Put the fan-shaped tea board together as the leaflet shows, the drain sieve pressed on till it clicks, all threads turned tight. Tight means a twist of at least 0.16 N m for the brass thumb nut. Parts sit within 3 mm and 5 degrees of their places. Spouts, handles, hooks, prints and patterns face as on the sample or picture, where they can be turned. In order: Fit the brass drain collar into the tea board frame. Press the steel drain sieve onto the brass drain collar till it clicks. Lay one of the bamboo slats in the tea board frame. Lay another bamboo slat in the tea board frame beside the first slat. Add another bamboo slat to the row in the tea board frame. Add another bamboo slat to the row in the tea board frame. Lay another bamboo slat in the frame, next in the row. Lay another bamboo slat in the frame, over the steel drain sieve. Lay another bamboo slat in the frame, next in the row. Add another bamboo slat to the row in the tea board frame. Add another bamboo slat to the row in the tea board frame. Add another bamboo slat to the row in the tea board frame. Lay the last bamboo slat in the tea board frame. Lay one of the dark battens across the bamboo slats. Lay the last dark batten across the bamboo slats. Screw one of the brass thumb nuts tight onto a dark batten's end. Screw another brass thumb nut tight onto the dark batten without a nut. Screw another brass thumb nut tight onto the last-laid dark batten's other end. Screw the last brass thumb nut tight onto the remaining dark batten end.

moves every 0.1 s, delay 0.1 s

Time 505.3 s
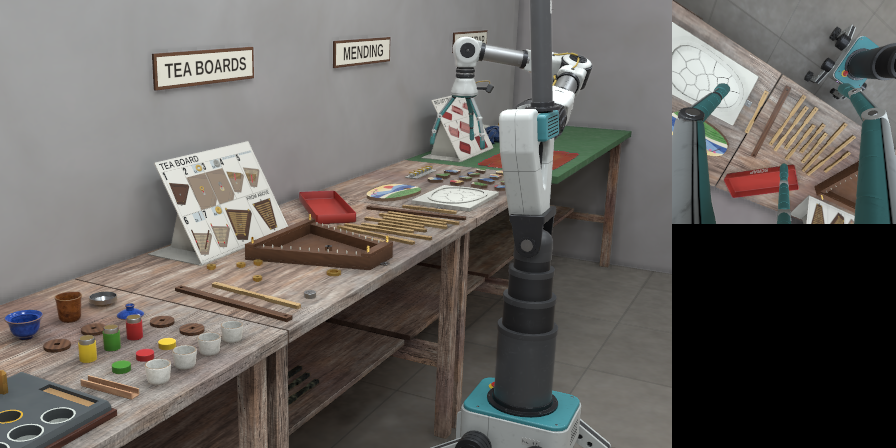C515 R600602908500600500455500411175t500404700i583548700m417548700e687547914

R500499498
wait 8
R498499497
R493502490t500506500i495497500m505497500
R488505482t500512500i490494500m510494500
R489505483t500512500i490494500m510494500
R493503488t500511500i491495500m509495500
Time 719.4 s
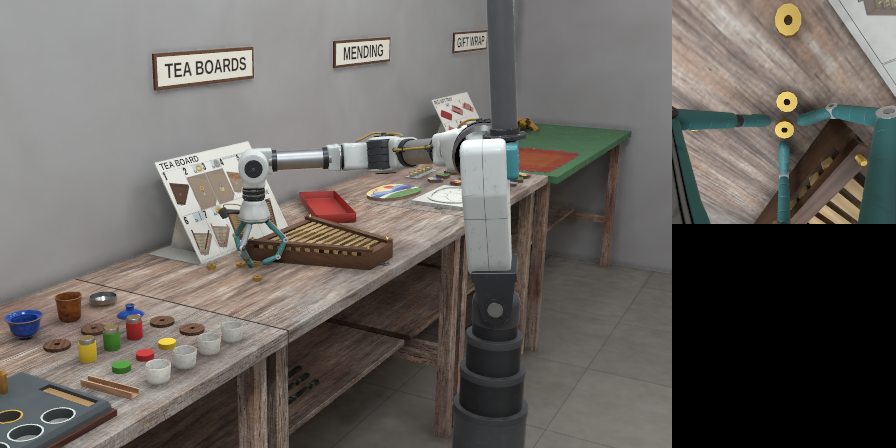C515 R447671774500600499526501597039t500474667i523513668m478513667e534592794

hold
hold
Rt500502501i497499500m502499501
Rt500508501i493496500m507496501
Rt500501500i499499500m501499500
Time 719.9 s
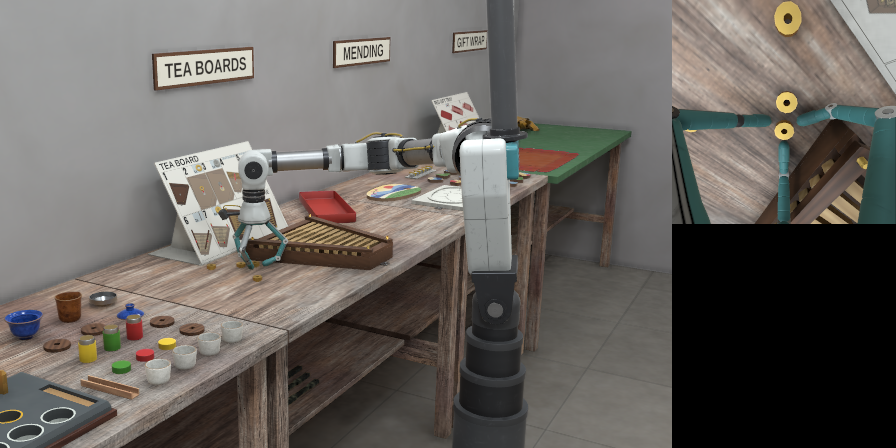C515 R447672774500600500526501596036t500476668i521512668m479512668e534593794

Rt500504498i495497498m505497498
Rt500505500i496498500m504498500
Rt500504500
Rt500500501i500500501m500500501
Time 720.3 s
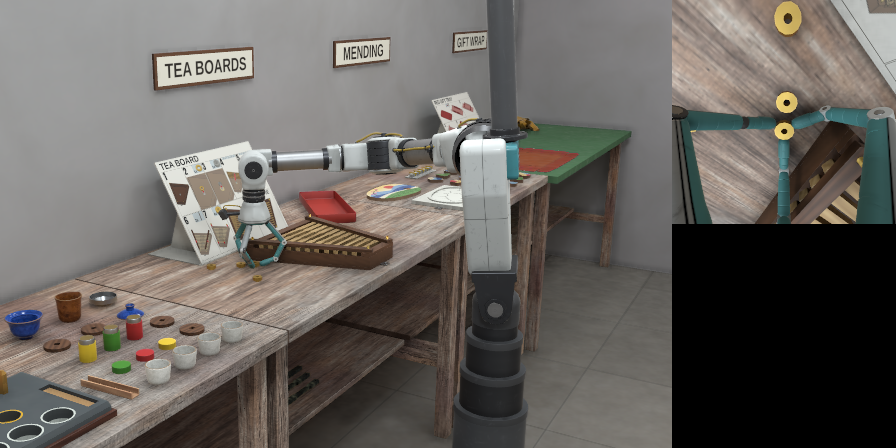C515 R447671774500600500526501596022t500482667i515509668m485509668e534593794

Rt500502498i497498498m503498498
Rt500505497i493496496m507496496
Rt500507496i491495495m509495495
hold
hold
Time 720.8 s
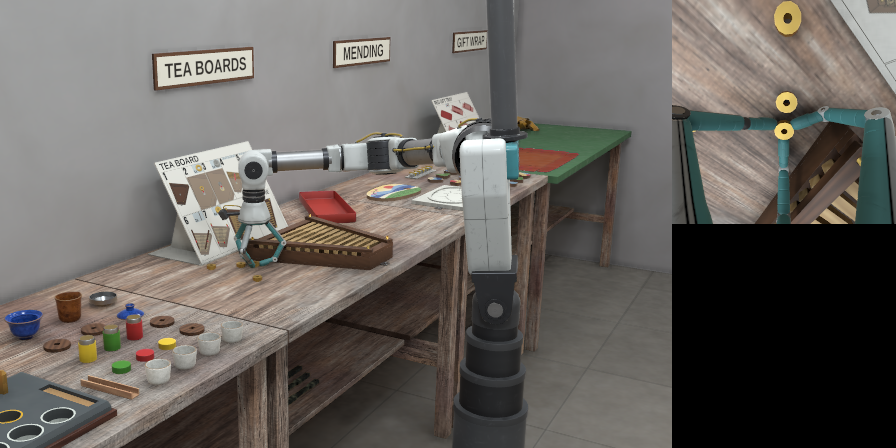C515 R447672774500600500526500596019t500484666i514508666m486507666e534593794

R501489499m507497496
R501479499
R502462501500496500500
R503450505500492500500
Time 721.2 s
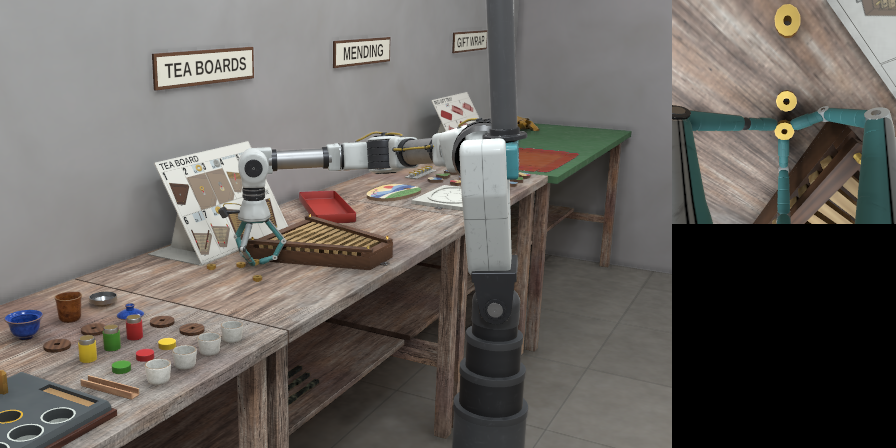C515 R447669774500600500526501596019t500484666i514508666m486507666e534592794

R510449519500488500500
R517456536500487500500
R523469551500486500500
R526481559500486500500
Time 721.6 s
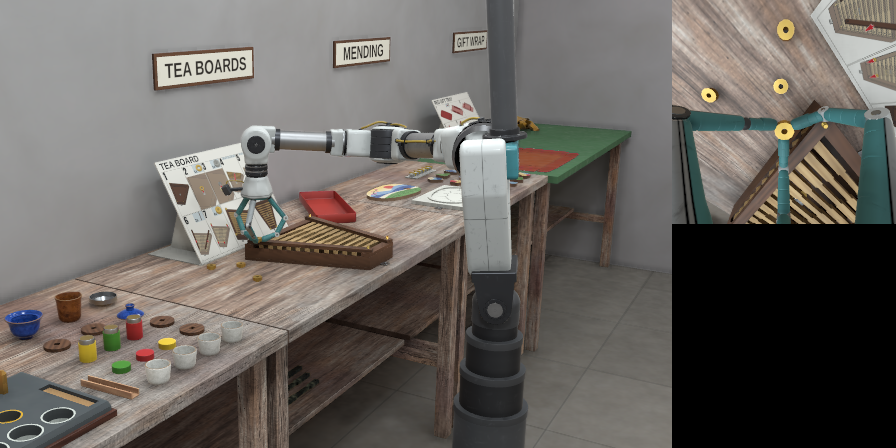C515 R449654780500600500515500599019t500484666i514508666m486507666e537585798

R527490562501486500500
R528495563501486500500
R529497564501486500500
R529498564500486499500
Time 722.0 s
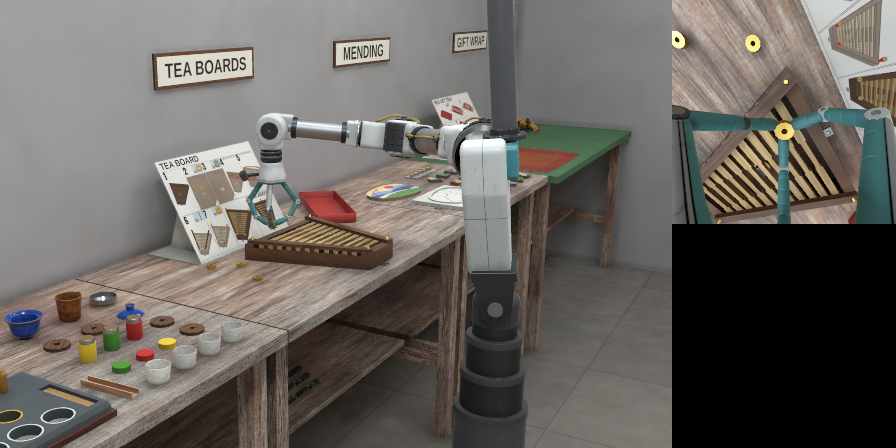C515 R457650801500600500499500600019t500484666i514508666m486507666e547583804

R529498564500485499500
R528498563501485500500
R529498564501485500500
R529498563501486500500
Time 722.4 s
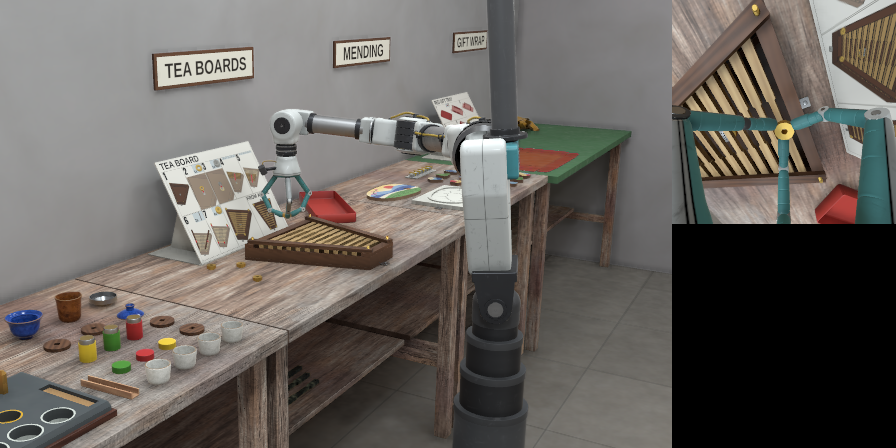C515 R466649823500600499482501598019t500484666i514508666m486507666e554581807

R528498561501487500500
R525498557501488500500
R522498549501491500500
R519498540
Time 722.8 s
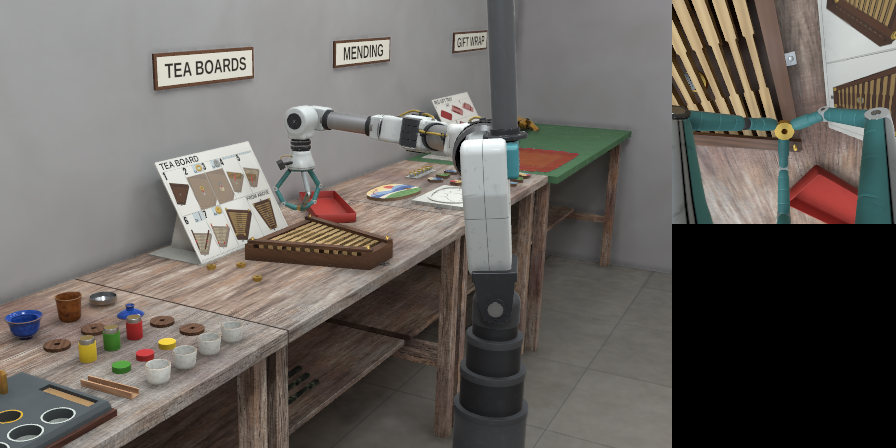C515 R475649844500600500467500594019t500484666i514508666m486507666e557580808

R514498528
R510498519
R506498509
hold
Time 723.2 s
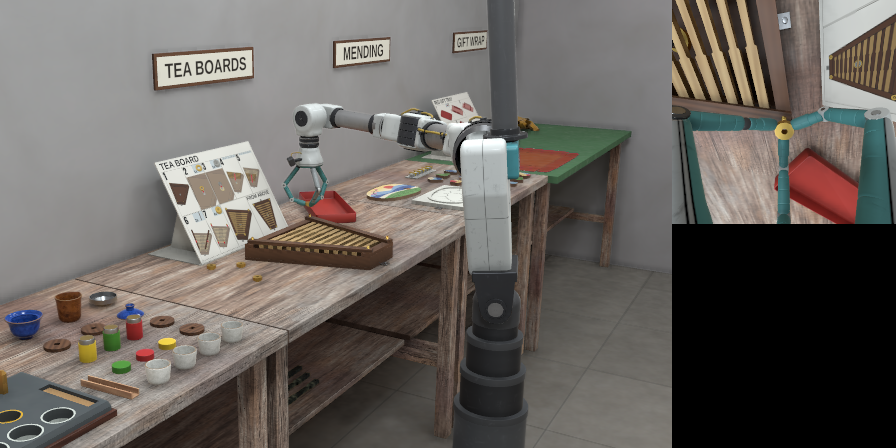C515 R480649856500600500463500593019t500484666i514508666m486507666e556579807

Ri492495495m508498497
hold
hold
hold
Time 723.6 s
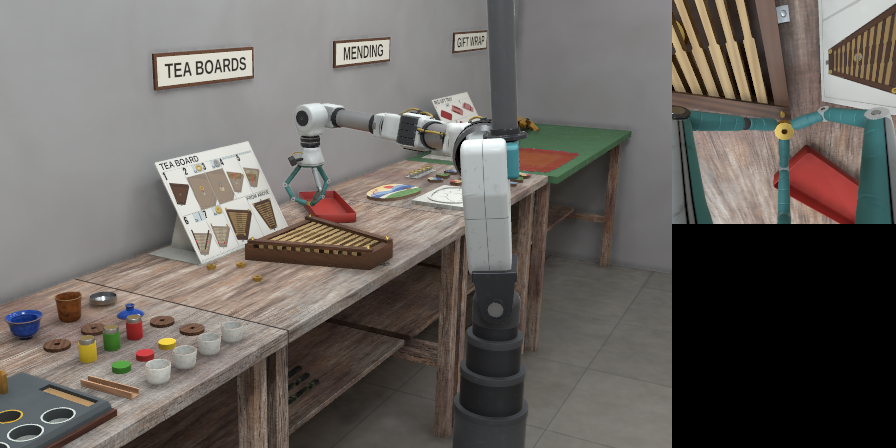C515 R480649858500600500463500593019t500484666i514508666m487508666e556579807

hold
R501505496
R500511494
R500515493
R499514494
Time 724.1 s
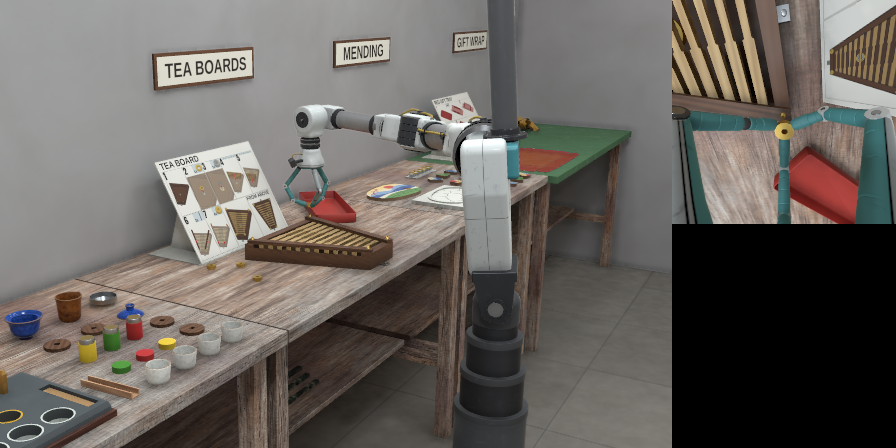C515 R480651857501600500463500593019t500484666i514508666m487508666e556579807

R500511496
R501508497
R501504498
hold
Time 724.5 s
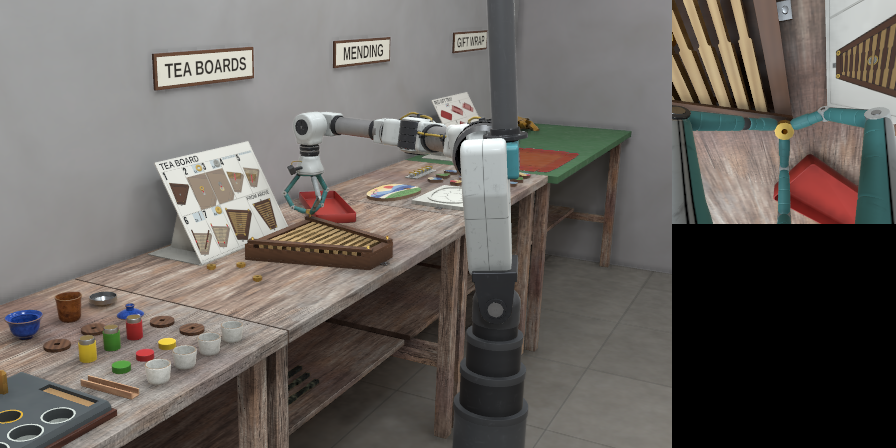C515 R480656856501600500463500593019t500484666i514508666m487508666e556582807

hold
hold
R501498498500506500500
R501498498500516500500
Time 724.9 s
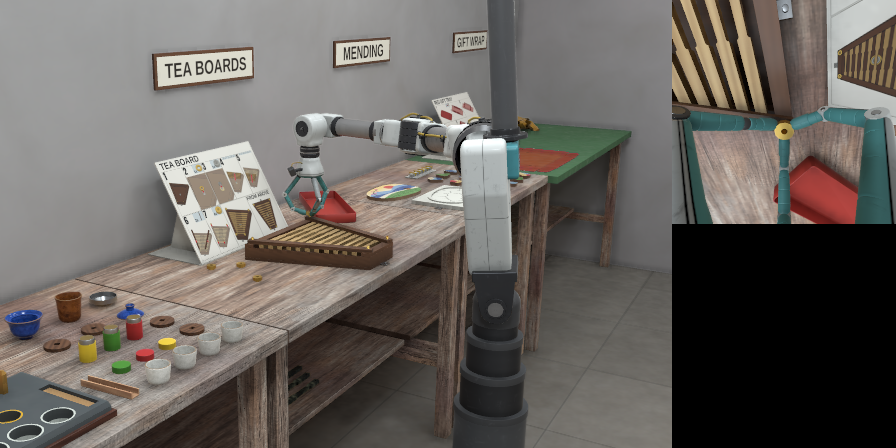C515 R480657856500600500463500593019t500484666i514508666m487508666e556582807

R501498498500535500500t500504498m507496496
R501498498500552500500
R501498499500564500500
R501498498500569500500
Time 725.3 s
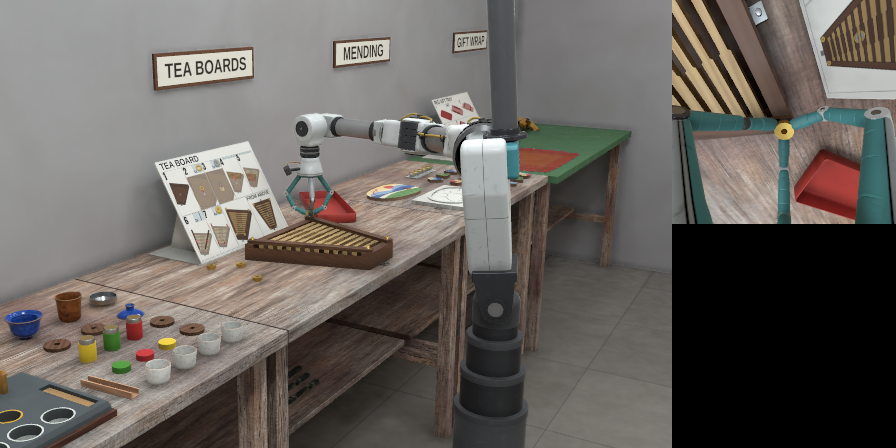C515 R480657856500600500495500600019t500484666i514508666m487507666e556582807

R501498498501570500500
R501498498501571500500
R501498499501571500500
R501497499501571501500
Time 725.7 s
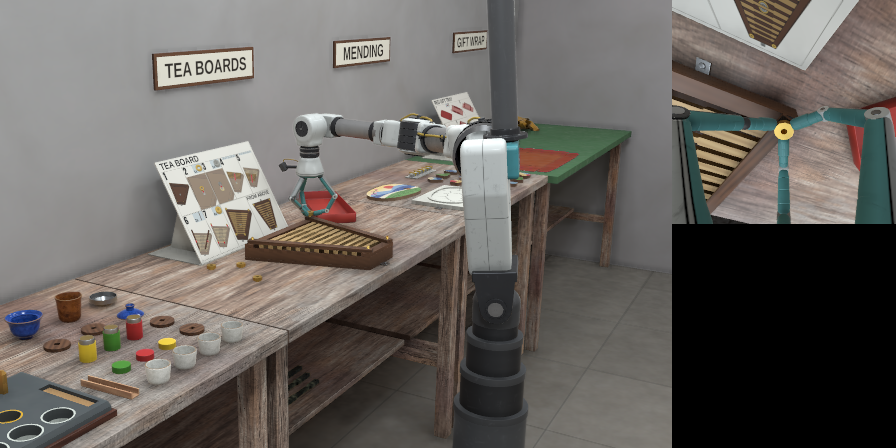C515 R480657856501600500568499573019t500484666i514508666m486507666e556582807

R501497499500571501500
R501497499500571501500
R501497499500572500500
R501497499500572500500
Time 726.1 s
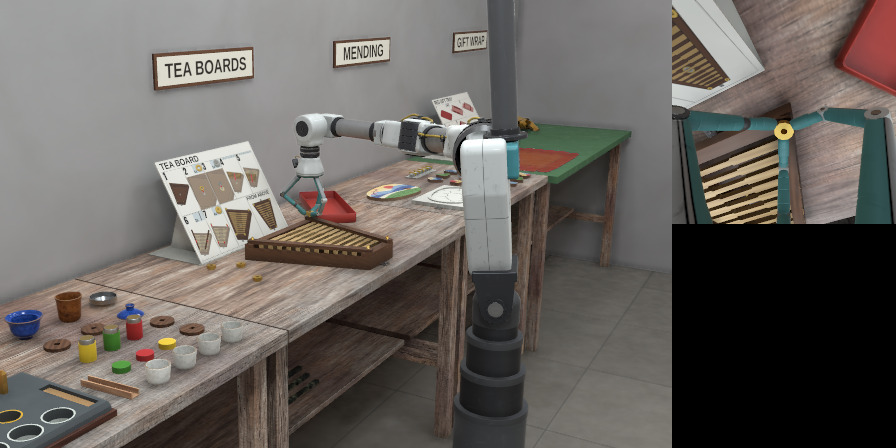C515 R480657856500600500600500500019t500484666i514508666m486507666e556583807

R502497499500571500500
R502497499500571500500
R502497499500571500500
R502497499500572500500
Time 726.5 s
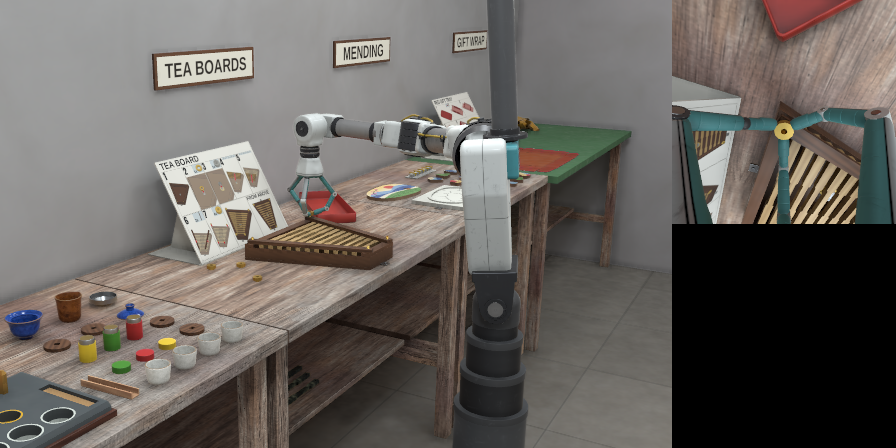C515 R480657856500600500560500420019t500484666i514508666m486507666e556583807

R502497499500572500500
R502497499500571500500
R502497498500571500500
R502497498500571500500
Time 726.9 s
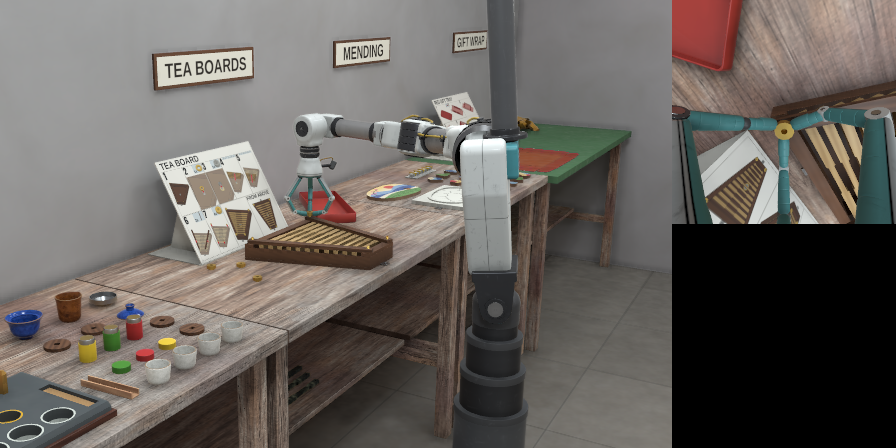C515 R479657856500600500492500400019t500484666i514508666m486507666e556583807

R502497498500571500500
R502497498500571500500
R502497498500572500500
R502497498500572500500
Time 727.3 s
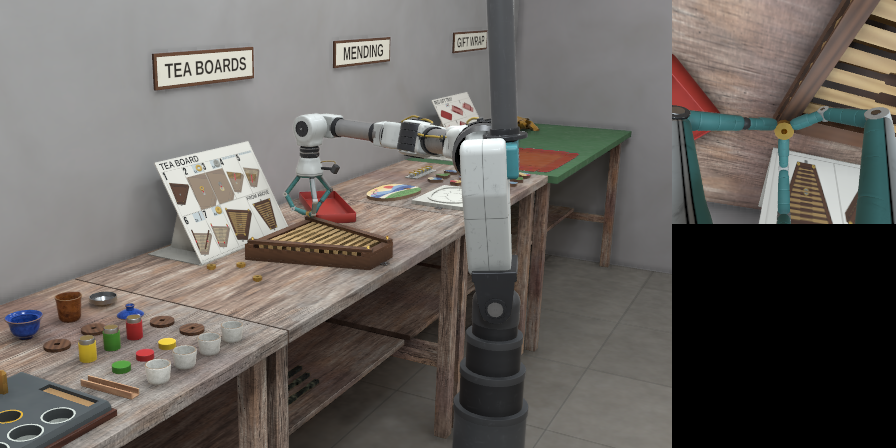C515 R480657856500600500422500438019t500484666i514508666m486507666e556583807

R502496498500571500500
R502496498500567500500
R501496498501548500500
R501497498501527501500
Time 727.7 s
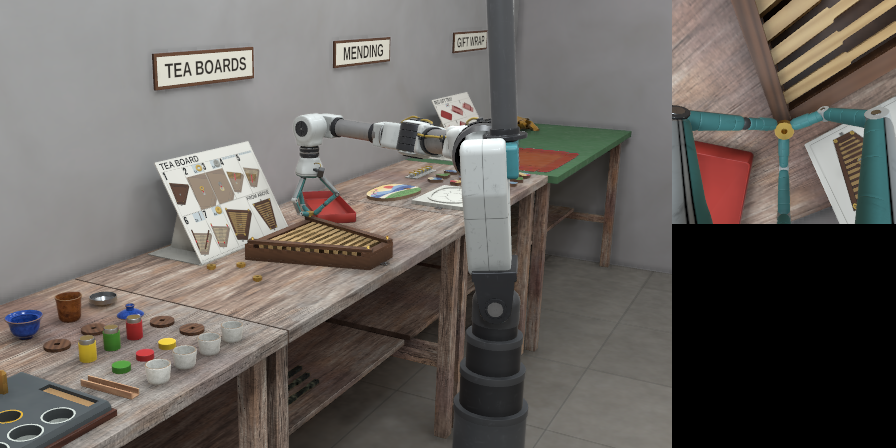C515 R480657856501600500403501523019t500484666i514508666m487507666e556584807

hold
hold
hold
hold
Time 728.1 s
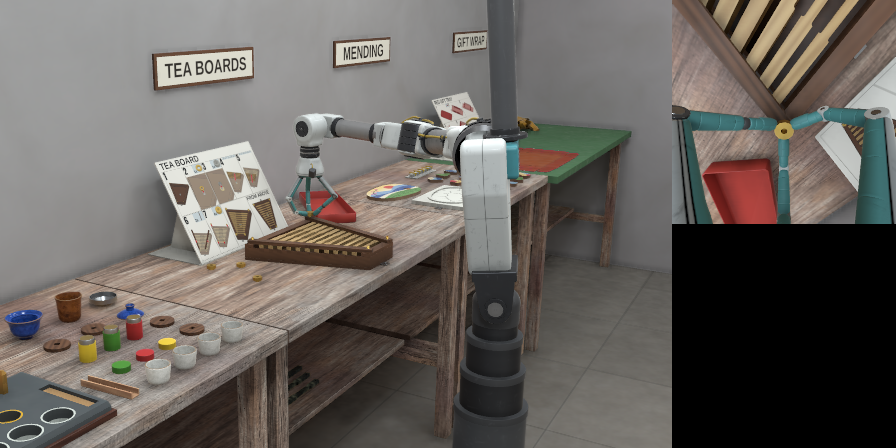C515 R480657856500600501407500537019t500484666i514508666m487507666e556584807

R502497498500498500500t500503499i496498498m504498498
R502497498500492500500t500501500i499500500m501500500
R502497498500473500500t500499500i501500500m499500500
R501497498500453500500t500498500i501500500m499501500
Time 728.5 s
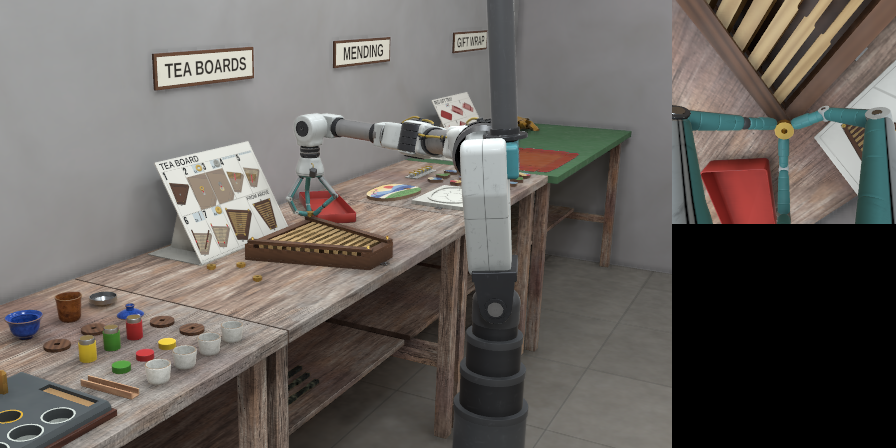C515 R480657856500600500405500532020t500483667i515509667m486508667e556584807

R501497498500438500500t500497499i502500499m498501499
R501498498500432500500t500497499i502501499m498502499
R501498498500430500500t500498500i503501499m497502499
R501498498500430500500i503501500
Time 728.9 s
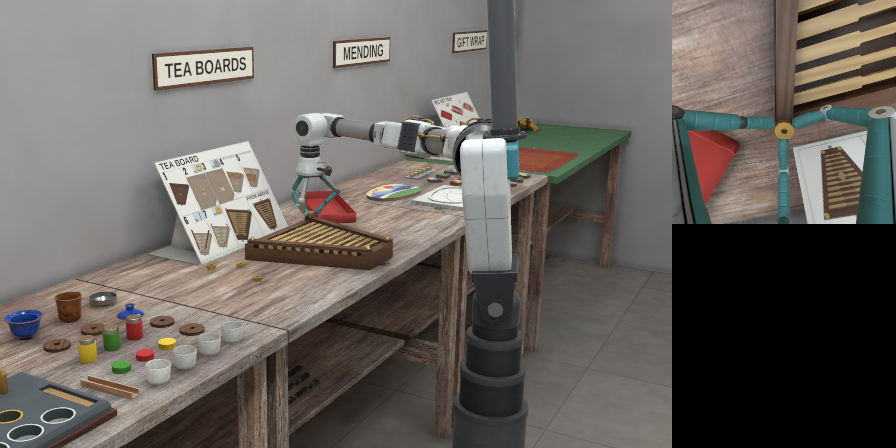C515 R480657856500600500406500465026t500480666i517510666m483509666e556584807

R501498498500430500500t500498501i502501501m498502501
R501498498500430500500t500498501i501501501m498501501
R501499499500429500500
R501499499501429500500
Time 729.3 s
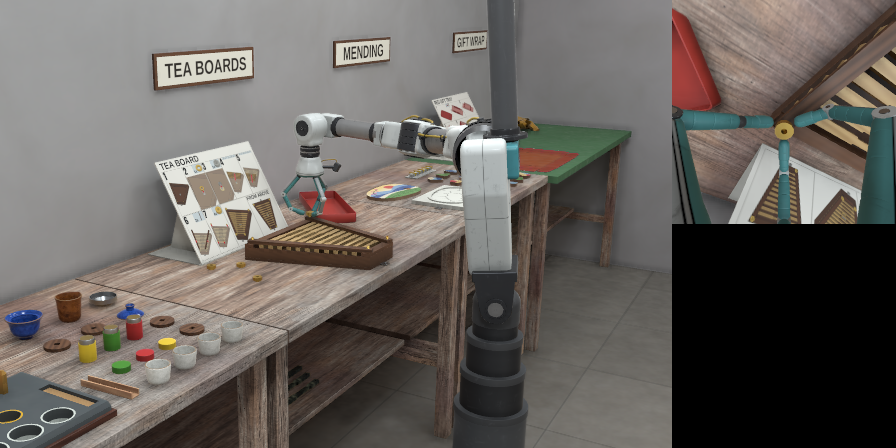C515 R480657856500600500461500408032t500478667i520511667m480511667e556583807

R501498498501429500500
R502498498500430500500
R502498498500430500500i500501501
R501498498500430500500
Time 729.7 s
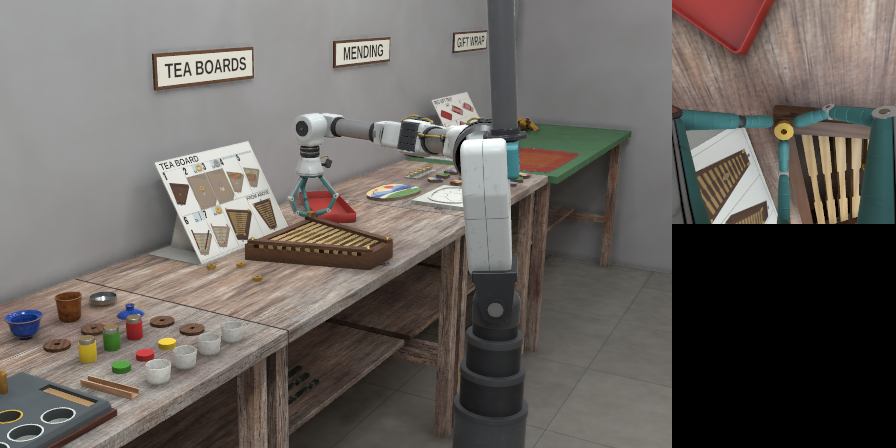C515 R480657856500600500541500409032t500477667i520511667m480511667e556583807

R501498498500429500500
R501498498500429500500
R501499498500429500500
R501499498500429500500
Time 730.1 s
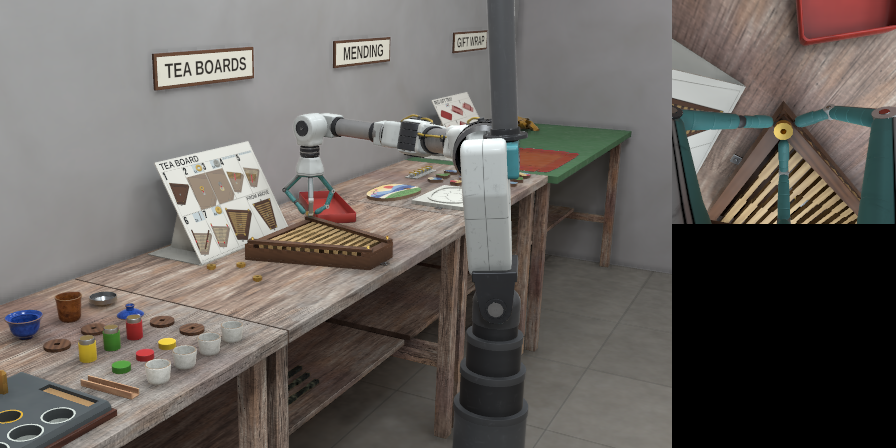C515 R480657856500600500595500467033t500477667i520512668m480511667e556583807

R501498498500430500500
R501498498500430500500
R501498498500430500500
R501498499500429500500
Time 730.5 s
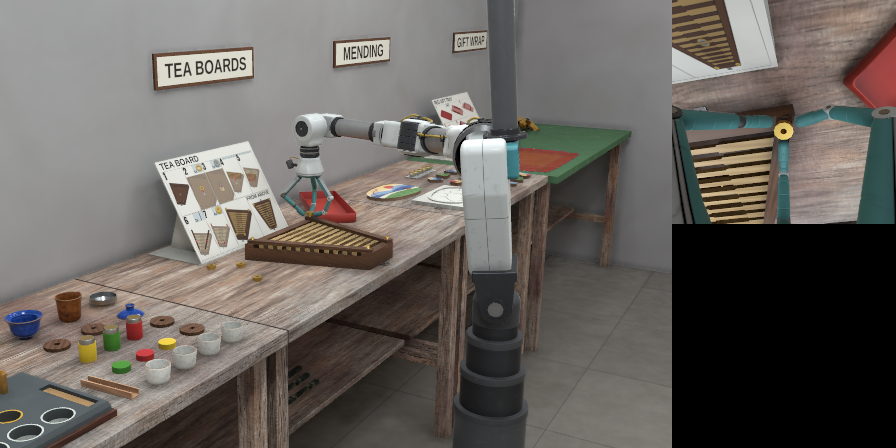C515 R480657856501600500589499546033t500477667i520512668m480511667e556583807

R501498499500429500500
R501498499500429500500
R501498498500430500500
R502498498500430500500
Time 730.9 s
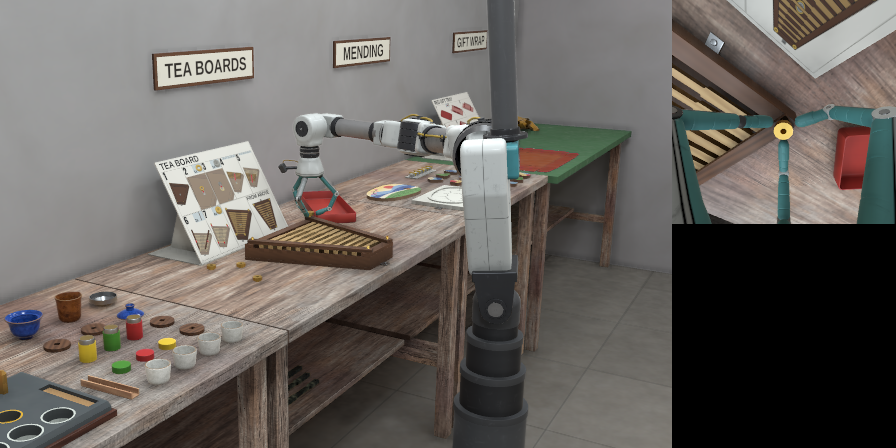C515 R480657856500600500527499596033t500477667i520512668m480511667e556583807

R502498498500429500500
R501498498500433500500
R501498498500452500500
R501498498500474500500
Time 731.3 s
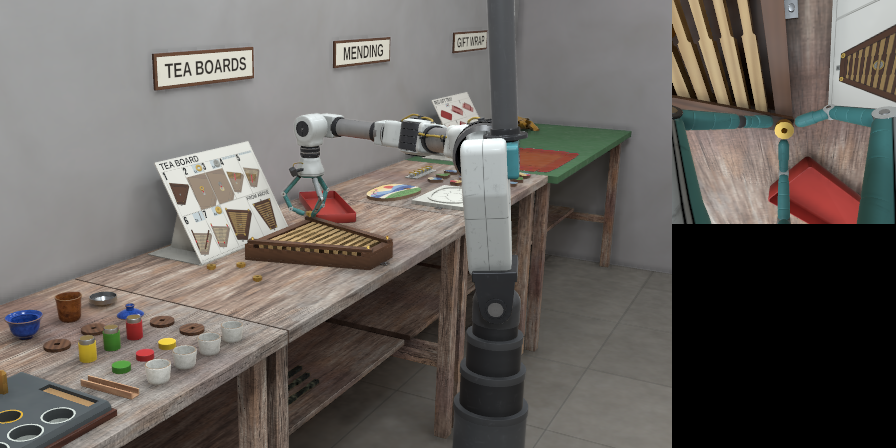C515 R480657856500600501445499584033t500477667i520512668m480511667e557582808

hold
hold
hold
hold
R500498498500503500500t500504501i496497500m504498501
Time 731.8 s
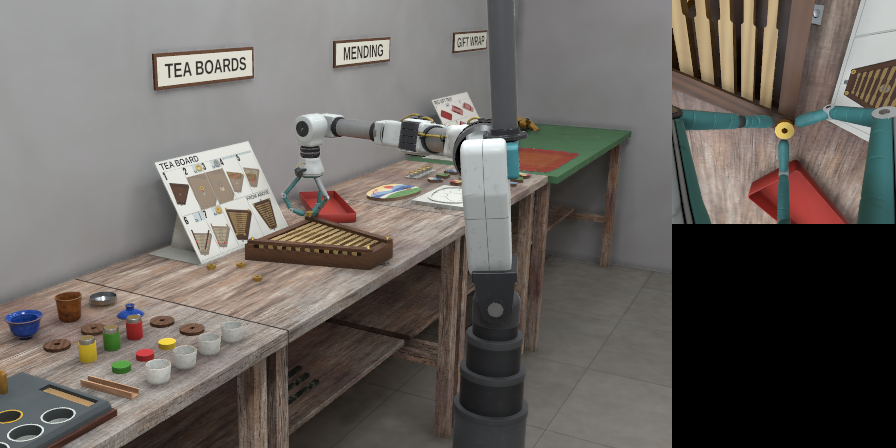C515 R480657856500600501438500579033t500477667i520512668m480511667e557582808

R500498498500510500500
R501498498500529500500t500505500i496497500m504498500
R501498498500548500500t500501499i499499499e493498498
R501499498500562500500t500504498i496498498m504498498
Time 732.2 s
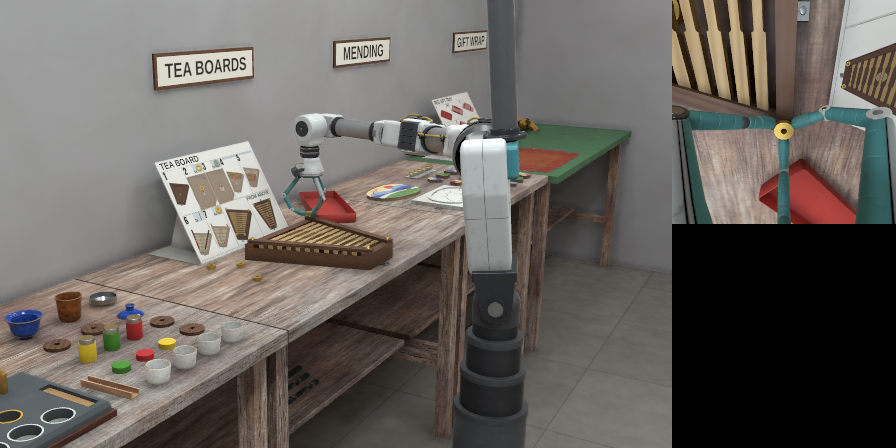C515 R480657856500600500454500589023t500482668i516509668m484509668e556582807

R501498499500567500500t500507496i491496495m508495495
R502499498500569500500t500510494i487494493m512493493
R502498498501570500500
R502498498501571500500i489494494
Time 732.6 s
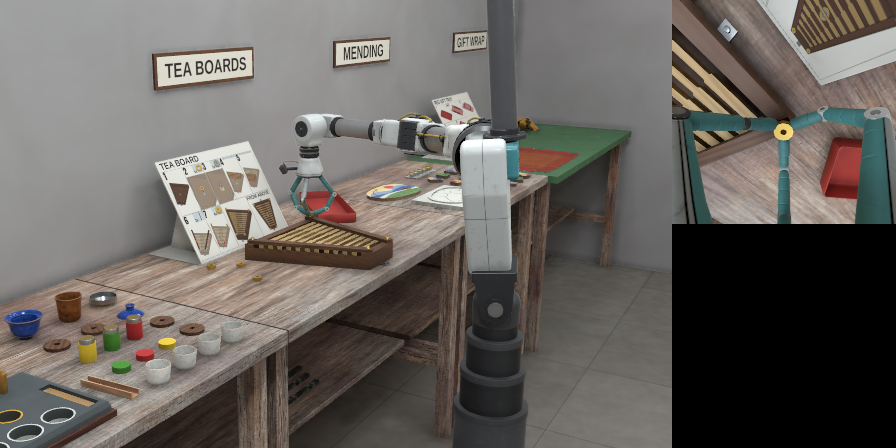C515 R480657856500600500529500596018t500484666i514507666m486508666e556582807

R502497498501571500500t500508496
R502498498500570501500
R501498498500570501500
R501498498501570501500
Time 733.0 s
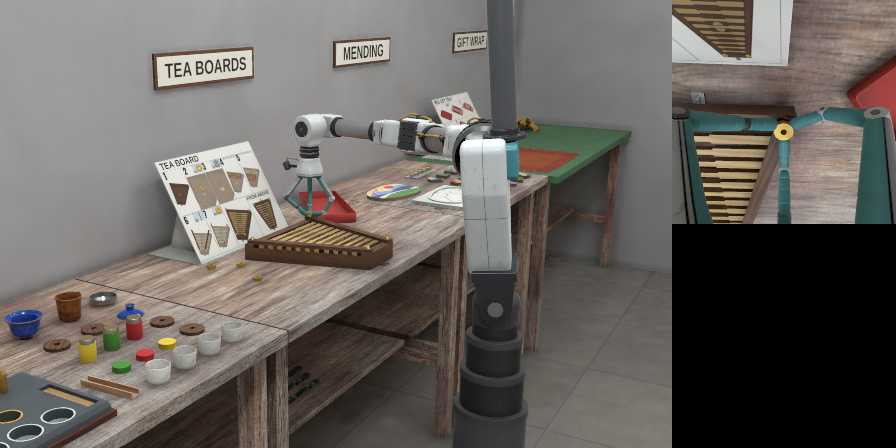C515 R480657856500600500593500536018t500484666i514507666m487508666e556582807

R501498498501571500500
R501497498501571500500
R501498498500571500500
R501498498500570500500
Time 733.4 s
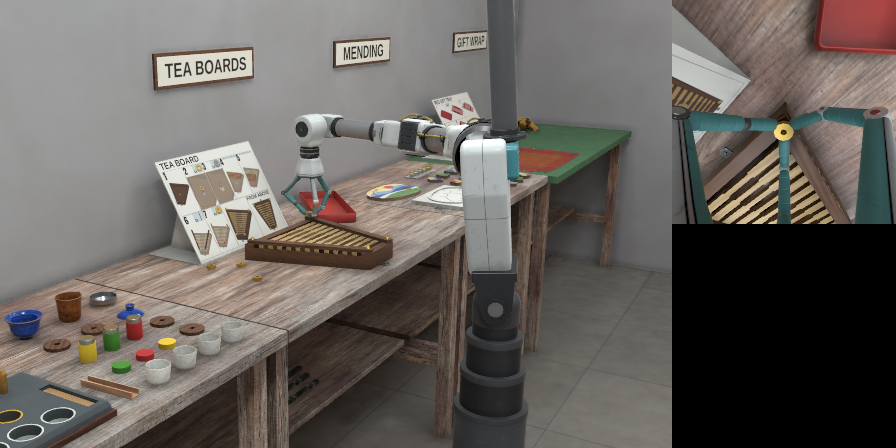C515 R480657856500600500594500465018t500485665i514507666m487508666e556582807

R501498498500570500500
R501498498501570500500
R501498498501570500500
R501497498501571501500
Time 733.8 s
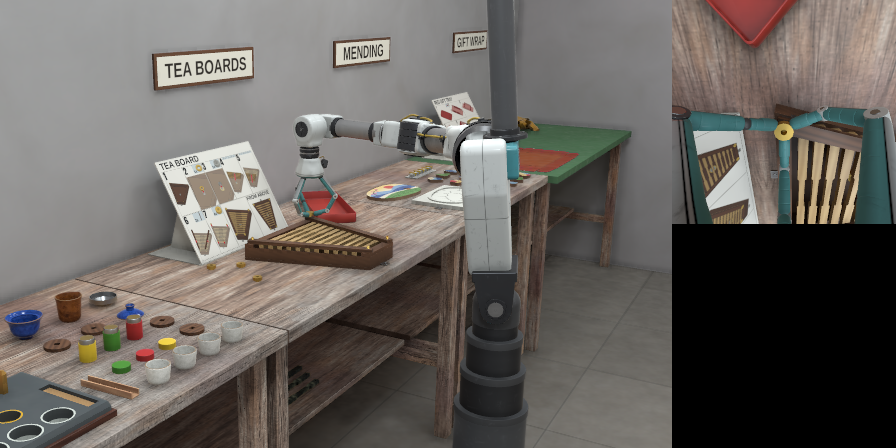C515 R480657856501600500540500408018t500485665i514507666m487508666e556583807

R501498498500571501500
R501498498500571500500
R501498499500570500500
R501498499500570500500
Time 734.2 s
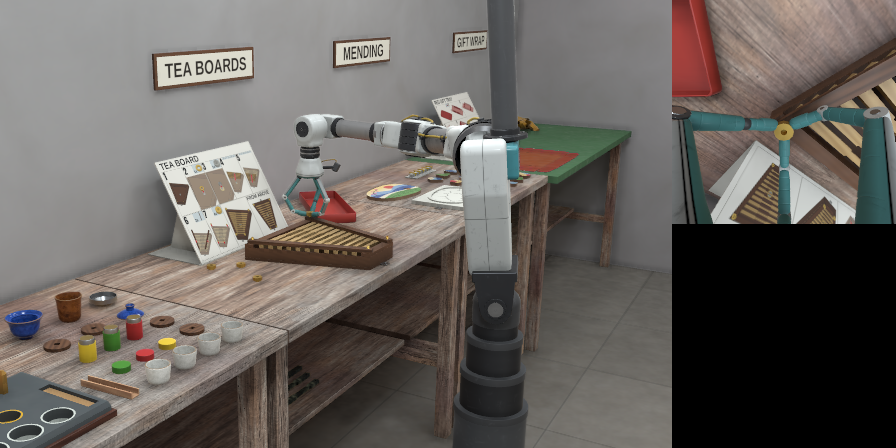C515 R480657856500600500460500408018t500485665i514507666m487508666e556583807

R501498499500570500500
R501498499500571500500
R501498498500571500500i488496494m509492494
R501498499500570500500
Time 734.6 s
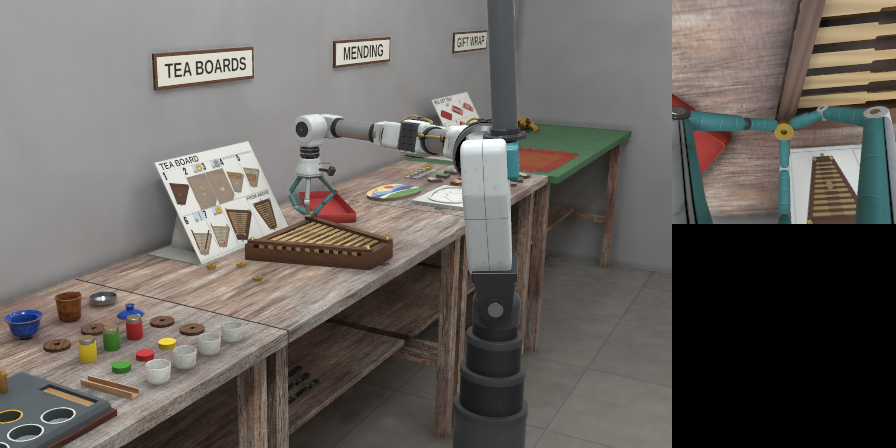C515 R480657856500600500406500466018t500485665i514506666m487508666e556583807

R501498499500566500500
R501498499500548500500
hold
R502498499500510500500
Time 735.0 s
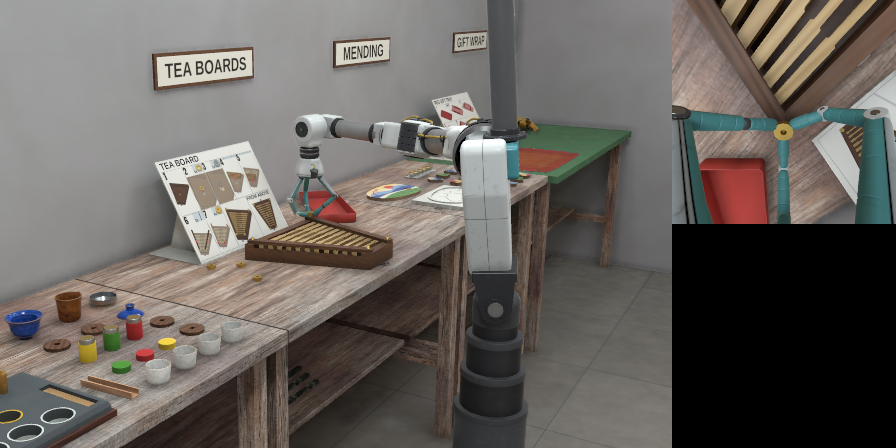C515 R479657856500600500406500533018t500484666i514507666m486507666e556584807

hold
hold
hold
R502498499500498500500t500504498i494497497m505497497
R502498499500492500500t500499500i499500500m501500500
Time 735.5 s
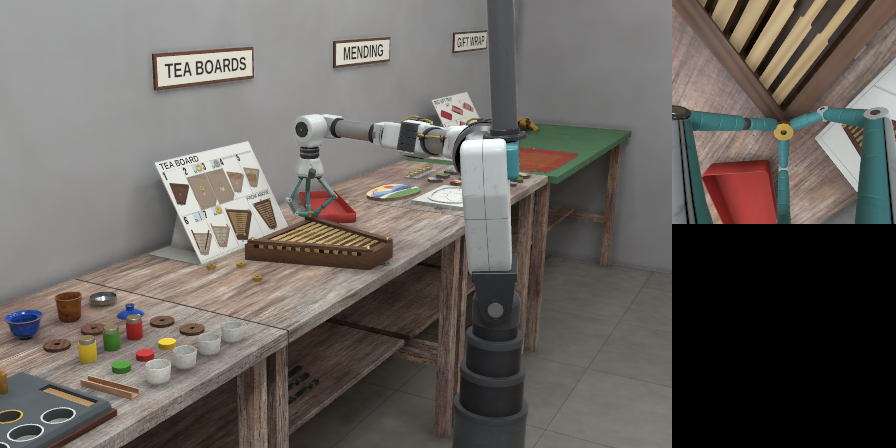C515 R480657856500600500407500537018t500485666i514507666m486507666e556584807

R502498499500473500500i501500500m499500500
R502498499500453500500t500499500i501501500m499501500
R501498498500439500500t500498500i501501500m498501500
R501498498500433500500t500497500i502501500m498501500
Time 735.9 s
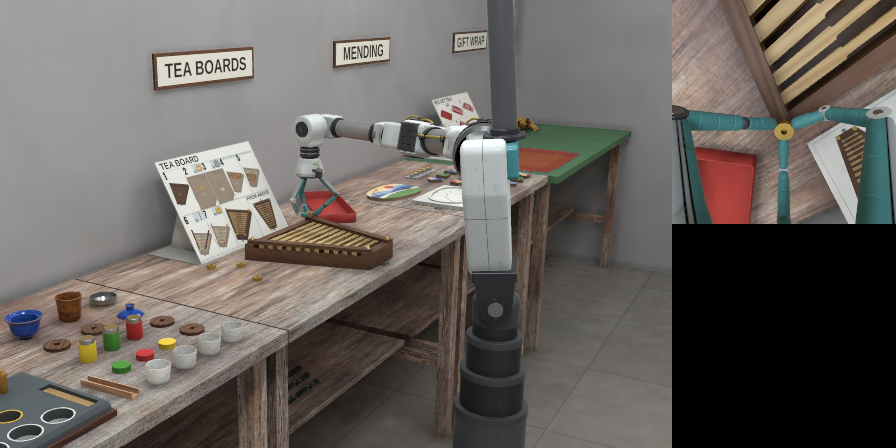C515 R480657856500600500400500504022t500483666i516509667m484508667e556584807

R501498498500430500500t500496500i503501500m497502500
R501498498500429500500i503502500m497502500
R501498498500429500500t500498501
R501498498500430500500i501501500
